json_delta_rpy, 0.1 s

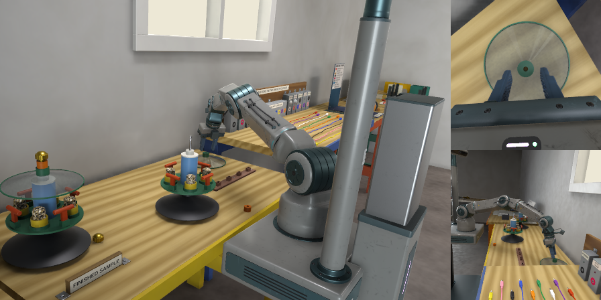R 727 -403 71, 30 -15 -94, -45 -89 0, 46. Base. Camera -296 884 570, 56 -78 -29, -80 -60 7

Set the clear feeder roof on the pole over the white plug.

{"arm": {"position": {"x": 2.6, "y": -1.6, "z": -6.0}}}
